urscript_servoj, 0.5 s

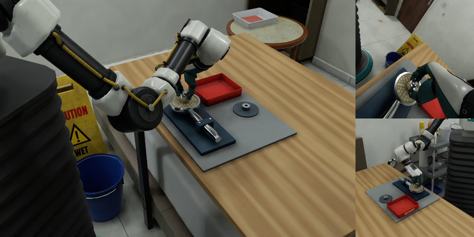R joints 18 30 90 64 -91 -62, 458 -318 89, 0 0 -100, 38 92 0, 21, tips 15 28 123, 24 65 125, 6 65 125, -10 42 56, -22 42 51. Torso joints 442. Base. Camera -399 -722 696, 72 36 -60, 44 -90 -2
servoj([0.3059, 0.5318, 1.5760, 1.1155, -1.5944, -1.0771])
rq_move(198)
set_thumb([0.015, 0.028, 0.123])
set_index([0.024, 0.065, 0.125])
set_middle([0.006, 0.065, 0.125])
set_ring([-0.010, 0.042, 0.056])
set_little([-0.022, 0.042, 0.051])
set_torso([0.442])
set_base([0.000, 0.000, 0.0000])

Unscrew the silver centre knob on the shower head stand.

servoj([0.3896, 0.5044, 1.4725, 1.1368, -1.7363, -1.2917])
rq_move(182)
set_thumb([0.014, 0.024, 0.124])
set_index([0.024, 0.069, 0.125])
set_middle([0.006, 0.069, 0.125])
set_little([-0.021, 0.041, 0.052])
set_base([0.000, 0.000, -0.0001])
